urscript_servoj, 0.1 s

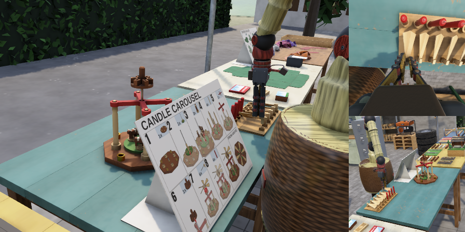R joints 67 1 57 94 -8 31 -46, 182 -402 87, -9 3 -100, -25 -97 -1, 10. Torso joints 318. Base. Camera 352 740 500, 13 -92 -38, -99 -16 5
servoj([1.1678, 0.0197, 1.0035, 1.6452, -0.1321, 0.5367, -0.8048])
rq_move(235)
set_torso([0.318])
set_base([0.000, 0.000, 0.0000])

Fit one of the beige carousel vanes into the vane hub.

servoj([1.1415, -0.0554, 0.9460, 1.6862, -0.0993, 0.6345, -0.7630])
rq_move(255)
